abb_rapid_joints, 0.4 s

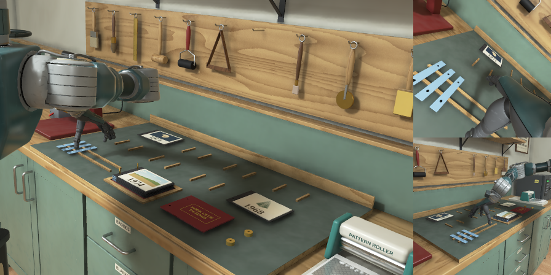R joints 80 15 -99 82 45 -86 108, 623 5 85, 2 1 -100, 84 -55 2, 96, tips 16 -9 123, 24 127 113, 4 126 121, -15 127 113, -28 76 109. Torso joints 712. Base. Camera -818 -535 612, 95 8 -31, 11 -99 6
MoveAbsJ [80.4,14.9,-99.5,82.1,44.7,-86.3,108.2], vmax, fine, tool0;
g_MoveTo 96.0;
Set_thumb [16.3,-8.9,123.4];
Set_index [23.7,127.0,112.9];
Set_middle [4.0,126.2,120.7];
Set_ring [-14.5,127.1,112.5];
Set_little [-27.6,76.4,109.1];
Set_torso [712.1];
Set_base [0.0,0.0,0.0];

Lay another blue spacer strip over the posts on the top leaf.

MoveAbsJ [78.6,0.2,-98.9,58.7,45.4,-81.4,101.2], vmax, fine, tool0;
Set_thumb [16.2,-8.8,123.4];
Set_index [23.7,127.2,113.2];
Set_middle [4.0,125.9,121.2];
Set_ring [-14.5,127.2,112.4];
Set_little [-27.7,76.4,109.1];
Set_torso [711.2];
Set_base [0.1,0.1,0.0];
